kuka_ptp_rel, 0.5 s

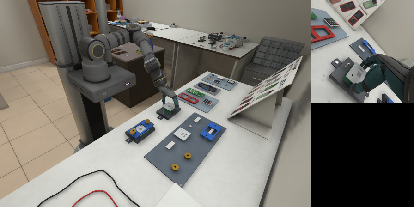R joints -91 79 -80 125 115 46 -47, 470 139 840, 3 1 -100, 100 0 3, 54, tips 13 6 104, 20 73 106, 5 73 105. Torso joints 533. Base. Camera 830 -397 1315, -52 62 -59, 74 67 4

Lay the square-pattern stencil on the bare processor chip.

PTP_REL {A1 0.93, A2 -0.30, A3 0.47, A4 0.26, A5 1.76, A6 0.92, A7 -1.40}
GRIP(51.2)
